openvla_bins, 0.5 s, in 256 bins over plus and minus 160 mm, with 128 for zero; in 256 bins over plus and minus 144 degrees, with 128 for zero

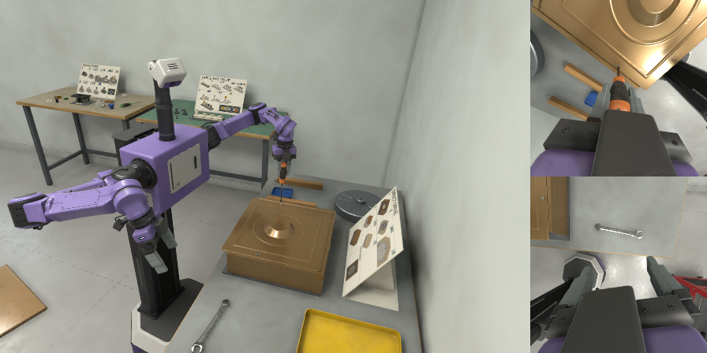R -281 226 969, 34 83 44, -3 47 -88, 94. L 77 -19 1485, -4 88 47, -98 6 -19, 30. Base. Camera 941, 3 -88 -47

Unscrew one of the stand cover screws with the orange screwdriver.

128 128 128 128 128 128 255 128 127 128 127 174 153 0 128 128 128
